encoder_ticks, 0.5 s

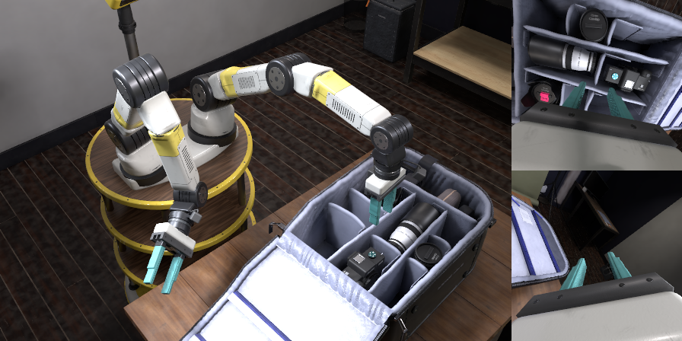R joints -2 32 -4 140 55 -75 111, 552 -367 241, 55 -79 -28, -29 -49 82, 50. L joints 0 53 -1 43 -9 82 7, 779 189 287, 3 0 -100, 11 -99 0, 50. Camera 1351 -655 1333, -59 45 -67, 63 77 -4
2028,2415,1999,3646,2677,1189,3314,50,2046,2649,2041,2539,1947,2982,2129,50

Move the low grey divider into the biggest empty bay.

2027,2417,2000,3645,2678,1189,3315,50,2050,2651,2039,2618,1946,2896,2136,26
